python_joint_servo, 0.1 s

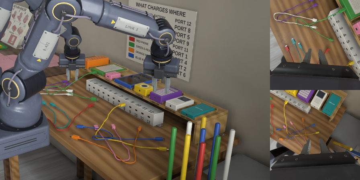R joints 67 16 43 88 -12 62 -60, 444 -446 262, 28 20 -94, 57 -82 0, 31. L joints -72 55 -57 111 6 40 78, 425 98 148, 20 32 -93, 85 -53 0, 25. Torso joints 539. Base. Camera -403 -1260 696, 62 70 -35, 76 -65 5
right.servo_j([1.173, 0.280, 0.756, 1.542, -0.212, 1.074, -1.050])
right.gripper.move(0.031)
left.servo_j([-1.253, 0.958, -1.000, 1.936, 0.096, 0.690, 1.368])
left.gripper.move(0.025)
torso.move(0.539)
base.move(0.000, 0.000, 0.000)

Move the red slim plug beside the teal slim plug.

right.servo_j([1.173, 0.279, 0.756, 1.543, -0.211, 1.074, -1.051])
left.servo_j([-1.165, 0.945, -0.881, 1.875, 0.020, 0.577, 1.159])
